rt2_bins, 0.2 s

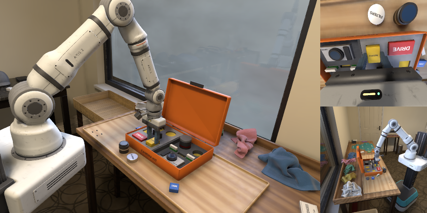R 453 -251 83, 0 0 -100, 41 91 0, 39. Camera -399 -601 645, 86 33 -39, 37 -93 5

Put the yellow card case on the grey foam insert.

0 128 128 124 128 128 128 188
